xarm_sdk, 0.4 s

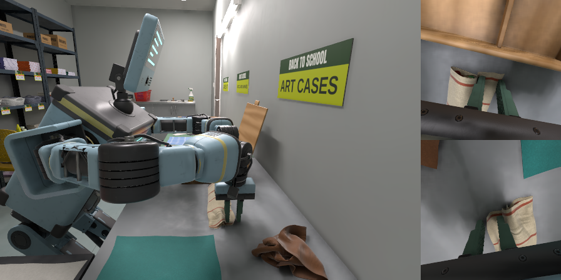R 551 -201 18, 0 6 -100, -100 -10 -1, 23. L 535 10 17, 0 -3 -100, 99 10 0, 21. Base. Camera 495 -791 398, -3 97 -23, 100 3 2
right.set_servo_cartesian([550.6, -201.1, 17.8, -179.5, 3.6, -84.4])
right.set_gripper_position(177)
left.set_servo_cartesian([535.3, 10.0, 16.8, -179.9, 1.6, 95.8])
left.set_gripper_position(162)
base.move(0.0, 0.0, 0.0)

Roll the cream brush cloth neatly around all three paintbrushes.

right.set_servo_cartesian([550.5, -201.0, 14.3, -179.5, 3.7, -84.4])
right.set_gripper_position(115)
left.set_servo_cartesian([535.3, 10.0, 12.6, -179.8, 1.6, 95.8])
left.set_gripper_position(116)
base.move(-0.1, -0.1, 0.0)
